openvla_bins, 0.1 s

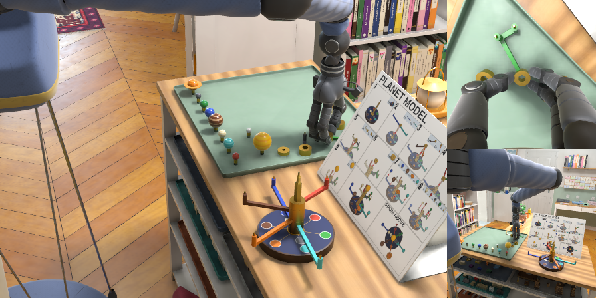R 277 -45 1984, 1 85 53, -60 43 -67, 27, tips 0 -25 177, 15 24 178, -15 24 178. Base. Camera 1047, -1 -85 -53

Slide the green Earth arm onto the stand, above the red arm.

128 128 128 128 128 128 17 128 131 126 128 126 127 128 126 127 128 128 128
